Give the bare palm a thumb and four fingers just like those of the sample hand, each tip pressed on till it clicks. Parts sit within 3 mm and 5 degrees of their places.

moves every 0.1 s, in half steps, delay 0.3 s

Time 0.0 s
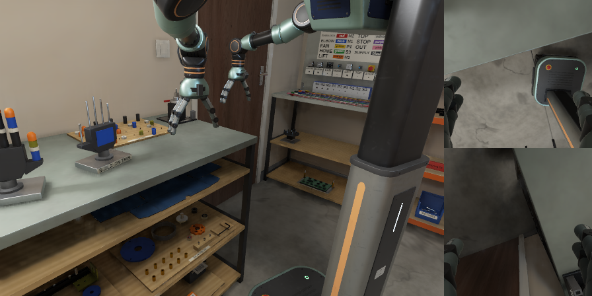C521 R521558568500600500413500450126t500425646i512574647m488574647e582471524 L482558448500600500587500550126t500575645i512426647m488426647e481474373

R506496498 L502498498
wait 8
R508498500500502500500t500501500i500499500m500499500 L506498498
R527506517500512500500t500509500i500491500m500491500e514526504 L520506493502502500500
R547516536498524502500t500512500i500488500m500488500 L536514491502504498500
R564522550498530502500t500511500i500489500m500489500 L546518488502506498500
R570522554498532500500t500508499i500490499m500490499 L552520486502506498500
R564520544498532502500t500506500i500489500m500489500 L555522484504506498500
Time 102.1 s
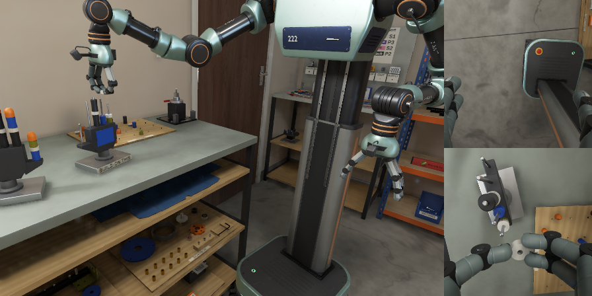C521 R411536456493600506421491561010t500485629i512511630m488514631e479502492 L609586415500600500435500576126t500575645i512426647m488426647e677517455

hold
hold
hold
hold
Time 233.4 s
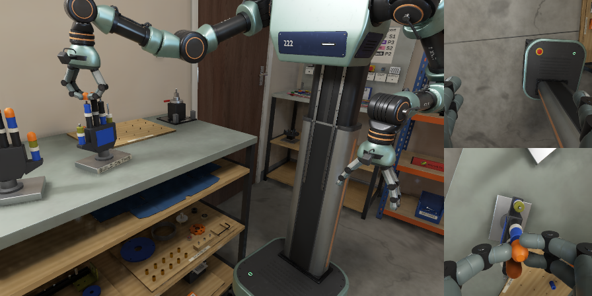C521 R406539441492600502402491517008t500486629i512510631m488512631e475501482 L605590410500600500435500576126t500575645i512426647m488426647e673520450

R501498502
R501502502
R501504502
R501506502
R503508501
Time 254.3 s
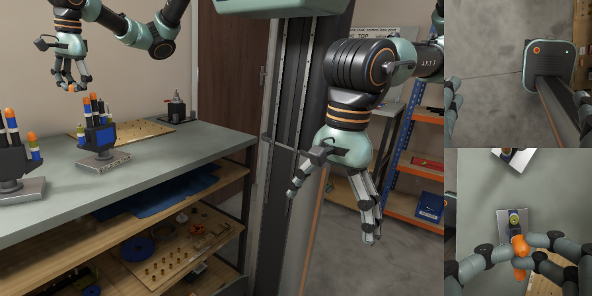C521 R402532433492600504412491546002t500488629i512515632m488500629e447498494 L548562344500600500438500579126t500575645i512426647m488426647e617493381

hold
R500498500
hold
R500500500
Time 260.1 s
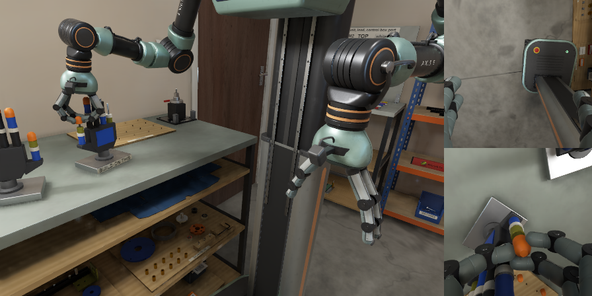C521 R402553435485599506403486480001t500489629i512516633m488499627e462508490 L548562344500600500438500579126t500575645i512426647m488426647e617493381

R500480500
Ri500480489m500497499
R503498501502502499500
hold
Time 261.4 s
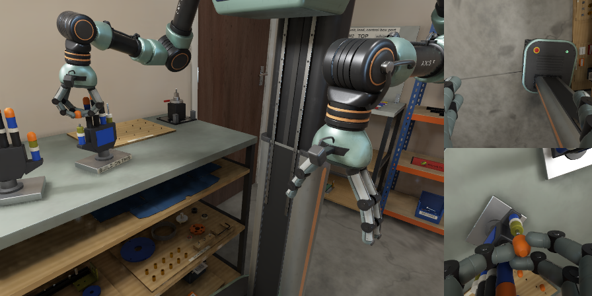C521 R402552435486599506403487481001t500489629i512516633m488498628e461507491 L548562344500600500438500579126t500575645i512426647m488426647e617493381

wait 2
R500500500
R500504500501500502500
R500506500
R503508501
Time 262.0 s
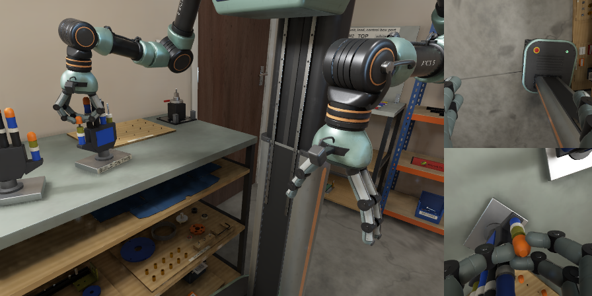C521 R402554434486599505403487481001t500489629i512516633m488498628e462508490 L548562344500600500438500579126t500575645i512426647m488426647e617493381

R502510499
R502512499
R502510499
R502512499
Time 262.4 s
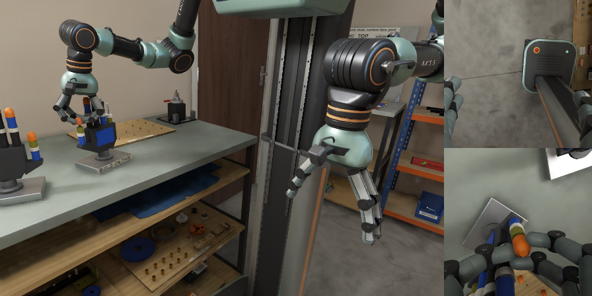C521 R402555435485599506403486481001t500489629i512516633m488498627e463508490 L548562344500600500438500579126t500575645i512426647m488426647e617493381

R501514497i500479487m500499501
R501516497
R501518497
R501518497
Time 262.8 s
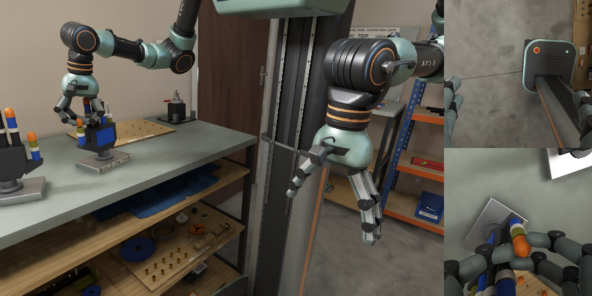C521 R402556435484599506403486481001t500489629i512516632m488498627e464509490 L548562344500600500438500579126t500575645i512426647m488426647e617493381

R502518499
R499500498t500513492i500481491m500496497
hold
hold
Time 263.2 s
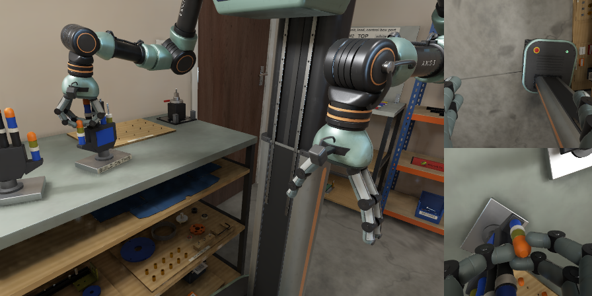C521 R402557435484599506403485481001t500489628i512516632m488498627e464509489 L548562344500600500438500579126t500575645i512426647m488426647e617493381

hold
hold
hold
R501498497
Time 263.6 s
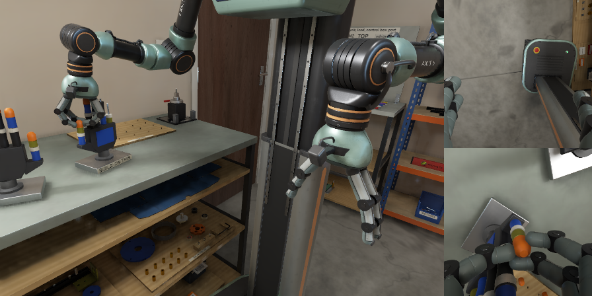C521 R402557435485599506403486481001t500489629i512516633m488498627e464509489 L548562344500600500438500579126t500575645i512426647m488426647e617493381

R501494497
hold
hold
hold
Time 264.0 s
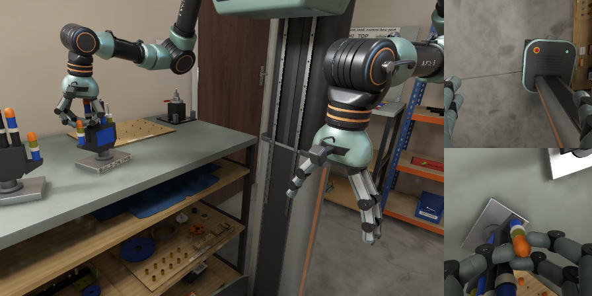C521 R402557435485599506403486481001t500489629i512516633m488498627e464509489 L548562344500600500438500579126t500575645i512426647m488426647e617493381

Rt500507496i500490496m500498499
Rt500500499i500499500m500499500
Rt500498500i500501500m500502500
Rt500497500i500503500m500503500
Rt500496500i500504499m500505500
Rt500493500i500507498m500515501
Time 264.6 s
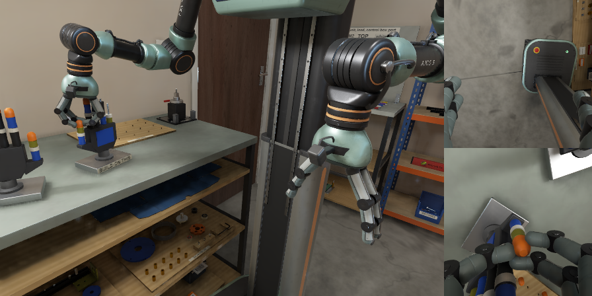C521 R402557435485599506403486481001t500488629i512516634m488498628e464509489 L548562344500600500438501579126t500575645i512426647m488426647e617493381

Ri500506498m500521502
Ri500501498m500522503
Ri500497499m500518503
Rm500505502
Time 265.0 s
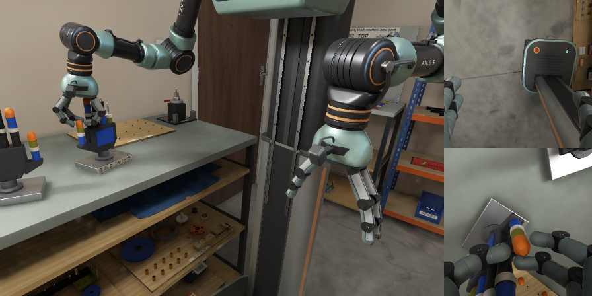C521 R402556435485599506403486481014t500482629i512521633m488506627e464509490 L548562344500600500438500579126t500575645i512426647m488426647e617493381

R501482502m500498501
R501450502i500499499m500495500
R501426502m500496500
R503420501
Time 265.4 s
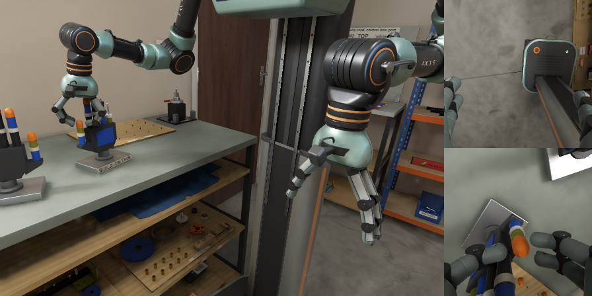C521 R402556434485599506403486481025t500480629i512520631m488524631e464509489 L548562344500600500438500579126t500575645i512426647m488426647e617493381

R495426503500502500500
R483438506500504500500
R466454517499512498500
R447468532497524499500
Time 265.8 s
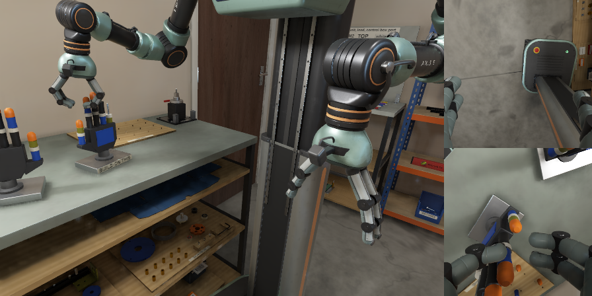C521 R402540435484599506403486481022t500480629i512519630m488519631e454502495 L548562344500600500438500579126t500575645i512426647m488426647e617493381

R437486550497534499500
R440508562496538500500
R445526573496540500500
R452542580496538500500
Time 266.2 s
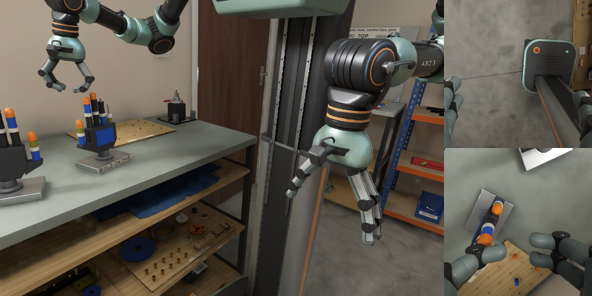C521 R392533441486599507401486497022t500480629i512519630m488519631e444490502 L548562344500600500438500579126t500575645i512426647m488426647e617493381

R458554583496534500500
R461562588496534500500
R465562586497530502500
R468564587498528501500
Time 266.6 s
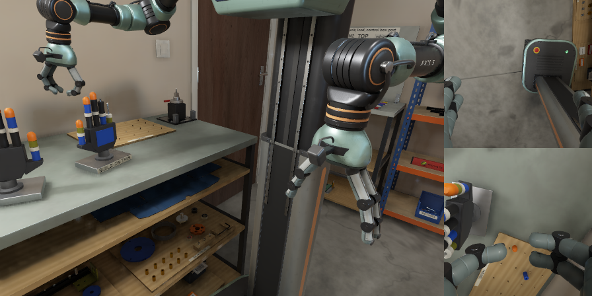C521 R381542458488599508404487524022t500480629i512519630m488519631e441475511 L548562344500600500438500579126t500575645i512426647m488426647e617493381

R469564586498524501500
R470568588498522501500
R471568589498522501500
R472564586498520501500
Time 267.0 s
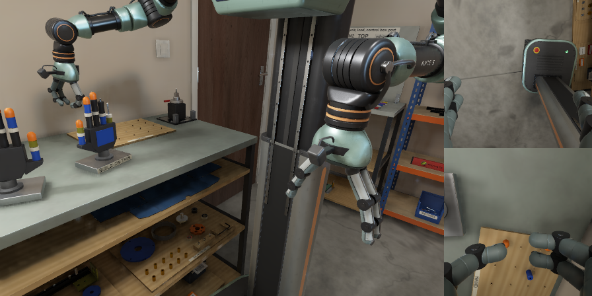C521 R374556476490599508411488544022t500480629i512519630m488519631e442473513 L548562344500600500438500579126t500575645i512426647m488426647e617493381

R473562584499518503500
R474558575499514503500
R479550563501510502500
R483538548
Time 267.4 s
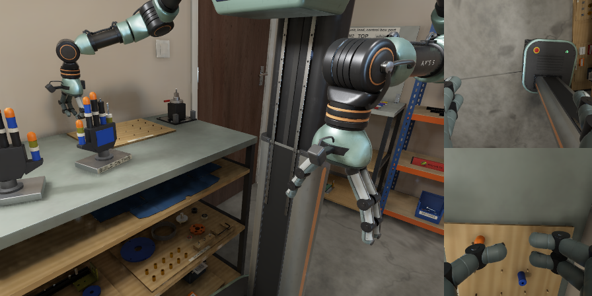C521 R367570495491599507419488557022t500480629i512519630m488519631e444481509 L548562344500600500438500579126t500575645i512426647m488426647e617493381

R492524531
R499508513501500502500
R501500502
hold
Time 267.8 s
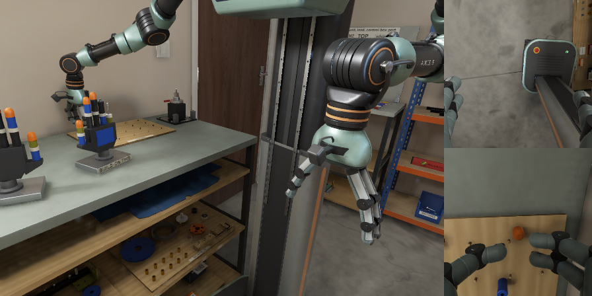C521 R364579506491599508421488561022t500480629i512519630m488519631e441487502 L548562344500600500438501579126t500575645i512426647m488426647e617493381

hold
R501518497
R501538497499500498500
R501544494
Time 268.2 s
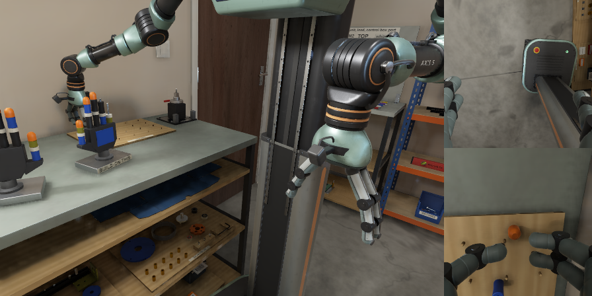C521 R363579506490599508422488561022t500480629i512519630m488519631e441487501 L548562344500600500438501579126t500575645i512426647m488426647e617493381

R500534496
R503524498
R502516499
R503506501
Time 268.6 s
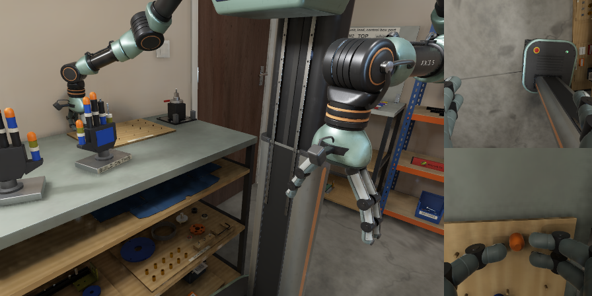C521 R363587506492599507421489561022t500480629i512519630m488519631e438491493 L548562344500600500438501579126t500575645i512426647m488426647e617493381

hold
hold
hold
hold
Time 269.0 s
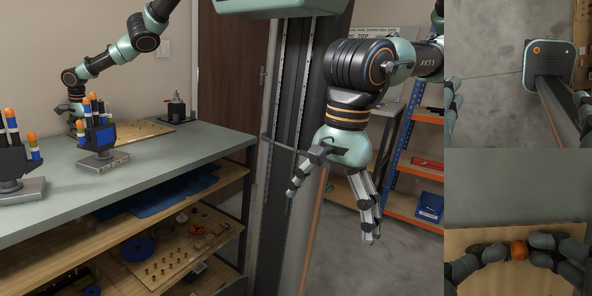C521 R364590506491599507421489561022t500480629i512519630m488519631e437492491 L548562344500600500438501579126t500575645i512426647m488426647e617493381

hold
R502496499
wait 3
Rt500504500i500495500m500495500
hold
R503498501t500504500i500495500m500495500
Rt500503500i500495500m500495500
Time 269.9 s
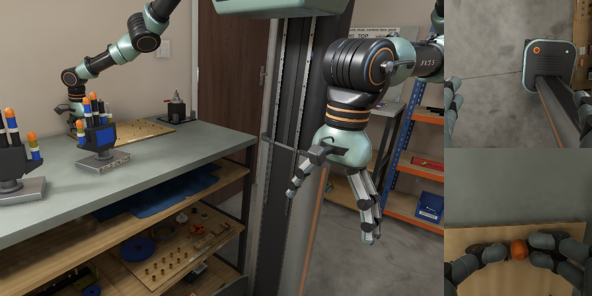C521 R363590506491599507421489561022t500480629i512519630m488519631e437492491 L548562344500600500438501579126t500575645i512426647m488426647e617493381

Rt500503500i500495500m500495500
Rt500503500i500495500m500495500
Rt500498500i500495500m500500499
Rt500503498i500498499m500497498
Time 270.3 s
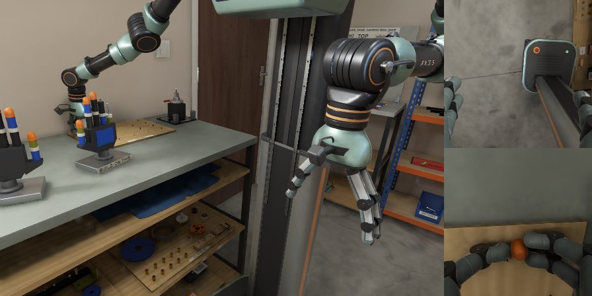C521 R364590506491599507421489561011t500484630i512513630m488513631e437492491 L548562344500600500438501579126t500575645i512426647m488426647e617493381

R502498499t500508495i500496497m500494496
hold
Ri500496497
Rt500507496i500495497m500493497
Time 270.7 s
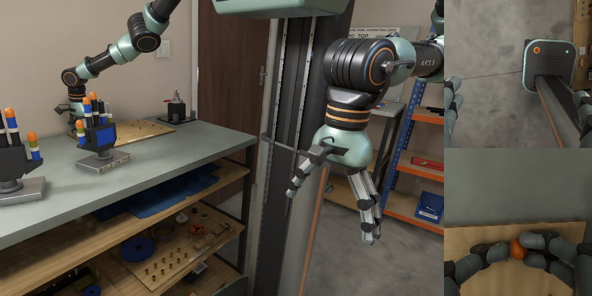C521 R364590506491599507421489561009t500484630i512510631m488511630e437492491 L548562344500600500438501579126t500575645i512426647m488426647e617493381

R502486499
R502468499i500494497
R504450491
R509442473500504500500
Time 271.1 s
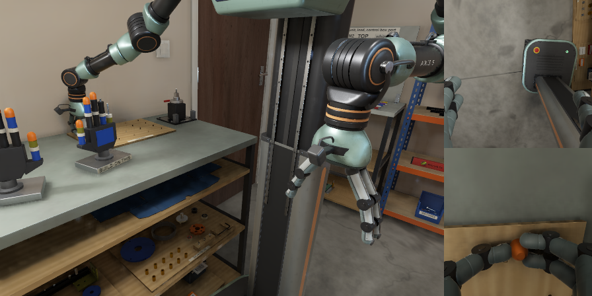C521 R364590506491599507421489561008t500486629i512510630m488511630e437492491 L548562344500600500438501579126t500575645i512426647m488426647e617493381

R512440455499508498500
R515444438497510499500t500509495i500493496m500492496
R516452435499508498500t500510495m500491496
R515464441499506498500t500510494i500492495m500490495
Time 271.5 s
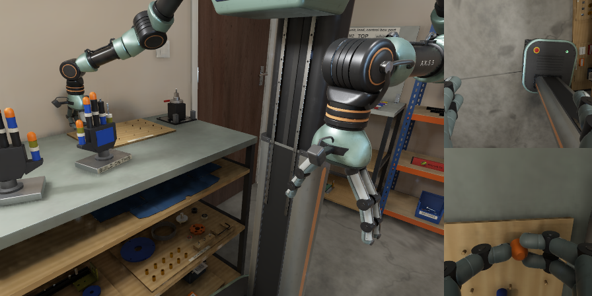C521 R364580503491599508423488562008t500486629i512510630m488511631e442488502 L548562344500600500438501579126t500575645i512426647m488426647e617493381

R509476459500504500500
R504488481
hold
R502498499
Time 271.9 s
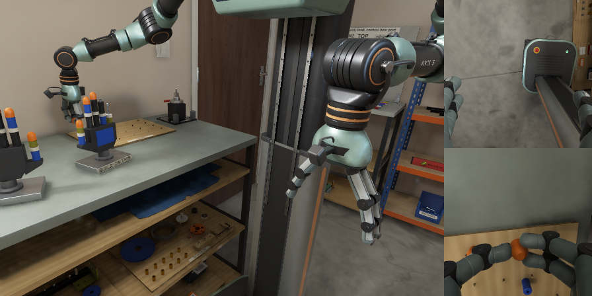C521 R367571490492599508426489566007t500486629i512510630m488511631e443485506 L548562344500600500438501579126t500575645i512426647m488426647e617493381

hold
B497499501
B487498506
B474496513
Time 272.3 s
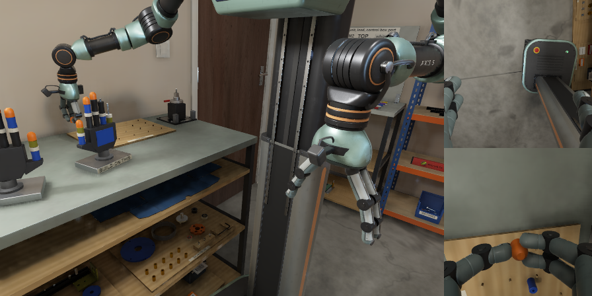C521 R367570489492599508426489567007t500486629i512510630m488511631e443485506 L548562344500600500438501579126t500575645i512426647m488426647e617493381

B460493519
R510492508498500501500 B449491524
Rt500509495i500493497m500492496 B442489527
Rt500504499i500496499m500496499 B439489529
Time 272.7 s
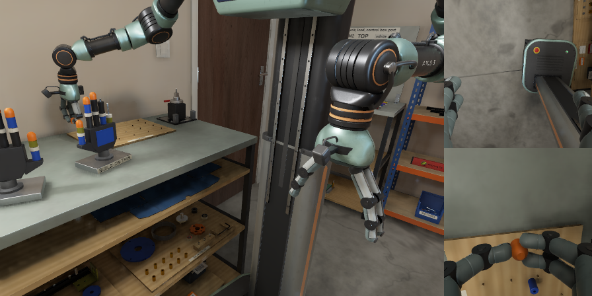C521 R369571489492599508425489565007t500486629i512510630m488511631e447485510 L553562349501600500436500577126t500575645i512426647m488426647e625492391

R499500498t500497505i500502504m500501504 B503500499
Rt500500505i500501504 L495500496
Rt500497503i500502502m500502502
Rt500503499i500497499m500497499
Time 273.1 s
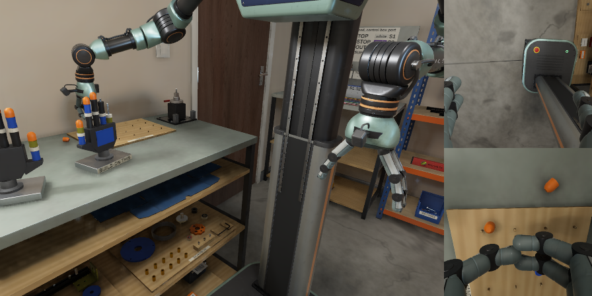C521 R382570496491599506420489559000t500495625i512503627m488503627e455485519 L576561371500600499431501572126t500575645i512426647m488426647e641493412

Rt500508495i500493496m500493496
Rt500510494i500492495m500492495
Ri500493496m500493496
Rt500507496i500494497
